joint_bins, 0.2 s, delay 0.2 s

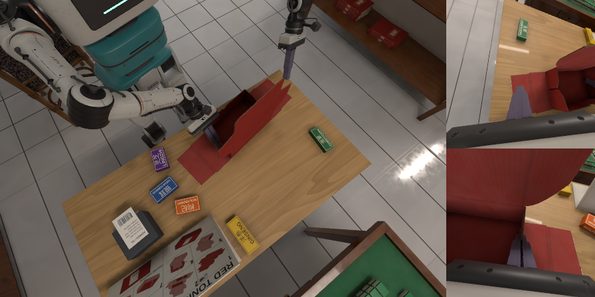R joints 87 2 -129 92 -142 64 120, 530 -1 794, 65 0 -76, 0 -100 0, 2. L joints 90 74 -112 87 -68 43 5, 524 406 866, 37 -33 -87, 0 -93 36, 0. Torso joints 387. Base. Camera 754 -191 1600, -24 23 -94, 70 71 -1

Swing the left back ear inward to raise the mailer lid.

128 128 128 128 128 128 128 0 127 127 129 124 132 130 124 0 128 128 128 128
